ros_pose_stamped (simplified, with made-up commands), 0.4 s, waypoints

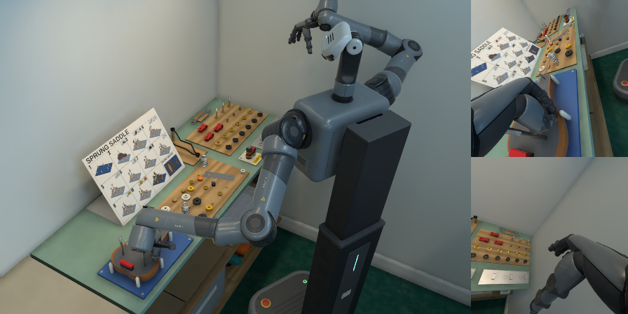R 550 -256 498, 0 0 -100, 100 0 0, 96, tips 17 -13 122, 29 106 123, 6 107 125, -18 107 121. L 177 613 75, -1 -1 -100, -87 48 1, 3, tips 17 -36 123, 24 -53 124, 6 -57 124, -13 -41 60. Base. Camera -788 953 1287, 65 -44 -62, -54 -84 3
right_pose: {position: {x: 0.5497, y: -0.2560, z: 0.4975}, orientation: {x: -0.708, y: -0.707, z: -0.001, w: 0.001}}
right_gripper: {position: 0.0960}
right_thumb: {thumb_x: 0.0168, thumb_y: -0.0127, thumb_z: 0.1219}
right_index: {index_x: 0.0291, index_y: 0.1060, index_z: 0.1235}
right_middle: {middle_x: 0.0056, middle_y: 0.1070, middle_z: 0.1246}
right_ring: {ring_x: -0.0180, ring_y: 0.1068, ring_z: 0.1211}
left_pose: {position: {x: 0.1773, y: 0.6126, z: 0.0752}, orientation: {x: 0.508, y: -0.861, z: 0.000, w: 0.006}}
left_gripper: {position: 0.0032}
left_thumb: {thumb_x: 0.0172, thumb_y: -0.0357, thumb_z: 0.1225}
left_index: {index_x: 0.0241, index_y: -0.0534, index_z: 0.1235}
left_middle: {middle_x: 0.0056, middle_y: -0.0574, middle_z: 0.1243}
left_ring: {ring_x: -0.0133, ring_y: -0.0412, ring_z: 0.0605}
base: {forward: 0.0000, left: 0.0000, turn_left: 0.000}

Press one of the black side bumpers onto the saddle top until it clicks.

right_pose: {position: {x: 0.5483, y: -0.2588, z: 0.4961}, orientation: {x: -0.708, y: -0.707, z: -0.002, w: 0.001}}
left_pose: {position: {x: 0.1784, y: 0.6144, z: 0.0585}, orientation: {x: 0.508, y: -0.861, z: 0.001, w: 0.008}}
left_gripper: {position: 0.0005}
left_thumb: {thumb_x: 0.0174, thumb_y: -0.0380, thumb_z: 0.1217}
left_index: {index_x: 0.0242, index_y: -0.0533, index_z: 0.1237}
left_middle: {middle_x: 0.0056, middle_y: -0.0544, middle_z: 0.1223}
left_ring: {ring_x: -0.0133, ring_y: -0.0408, ring_z: 0.0635}
